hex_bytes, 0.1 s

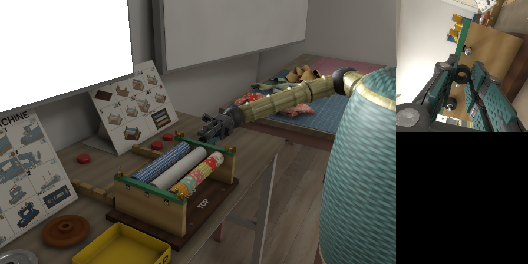R 50 540 1146, -49 0 -87, -1 100 0, 22. Base. Camera 1394, 2 41 91, 100 -4 0

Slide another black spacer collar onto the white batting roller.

77C80D82A800800800D98800800800
